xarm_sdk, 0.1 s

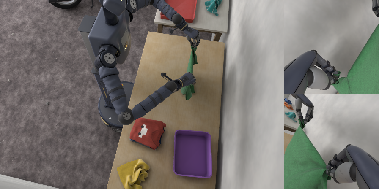R 561 -96 1105, 29 35 -89, 56 69 46, 0, tips 15 43 124, 21 54 126, 3 49 126, -13 47 122, -27 49 110. L 557 195 1104, 41 -20 -89, -80 40 -45, 0, tips 16 -39 125, 22 -53 127, 4 -53 126, -13 -47 122, -28 -49 109. Base. Camera 469 -887 2382, -13 43 -89, 97 24 -2
right.set_servo_cartesian([561.4, -96.1, 1104.7, 152.9, 0.4, 140.7])
right.set_gripper_position(0)
right.move_thumb(15.4, 42.9, 124.1)
right.move_index(20.7, 54.1, 126.3)
right.move_middle(3.0, 49.5, 126.1)
right.move_ring(-13.0, 47.5, 121.6)
right.move_little(-27.1, 49.1, 109.6)
left.set_servo_cartesian([557.2, 195.1, 1104.2, -153.0, 0.0, -116.5])
left.set_gripper_position(0)
left.move_thumb(16.2, -39.1, 124.7)
left.move_index(22.5, -53.4, 126.6)
left.move_middle(4.5, -52.7, 125.7)
left.move_ring(-12.8, -47.2, 122.0)
left.move_little(-27.7, -48.9, 109.4)
base.move(0.0, 0.0, 0.0)

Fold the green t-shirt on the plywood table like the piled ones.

right.set_servo_cartesian([535.6, -96.5, 1083.0, 154.1, 0.2, 140.6])
right.move_thumb(19.8, 76.6, 105.1)
right.move_index(19.3, 32.3, 116.2)
right.move_middle(4.7, 38.1, 119.5)
right.move_ring(-13.0, 47.4, 121.6)
right.move_little(-27.0, 49.1, 109.6)
left.set_servo_cartesian([530.9, 195.1, 1083.5, -154.6, 0.0, -116.9])
left.move_thumb(19.7, -75.7, 105.3)
left.move_index(19.2, -30.1, 116.0)
left.move_middle(4.9, -42.5, 119.6)
left.move_ring(-12.8, -47.7, 121.8)
left.move_little(-27.7, -48.8, 109.4)
